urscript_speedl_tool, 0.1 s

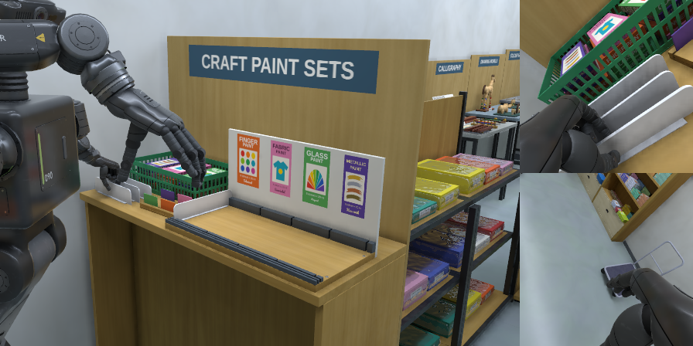R -151 207 741, 0 100 0, 100 0 -3, 96, tips 15 -12 123, 21 106 124, 4 106 125, -13 107 122, -28 104 102. L -568 568 1861, 7 99 8, -69 11 -72, 8, tips 15 -30 125, 16 -63 125, 6 -44 75, -10 -40 66, -21 -39 60. Base. Camera 613, 0 26 97, 100 -2 0

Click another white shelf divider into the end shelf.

speedl(in_tool([0.000, 0.000, 0.000, 0.00, 0.00, 0.00]), a=5) # right
rq_move(0) # right
set_thumb([0.000, 0.000, 0.000]) # right
set_index([0.000, 0.000, 0.000]) # right
set_middle([0.000, 0.000, 0.000]) # right
set_ring([0.000, 0.000, 0.000]) # right
set_little([0.000, 0.000, 0.000]) # right
speedl(in_tool([0.000, 0.000, 0.000, 0.00, 0.00, 0.00]), a=5) # left
rq_move(235) # left
set_thumb([-0.001, -0.015, 0.003]) # left
set_index([0.000, 0.000, 0.000]) # left
set_middle([0.000, 0.000, 0.000]) # left
set_ring([0.000, 0.000, 0.000]) # left
set_little([0.000, 0.000, 0.000]) # left
set_base([0.000, 0.000, 0.00])
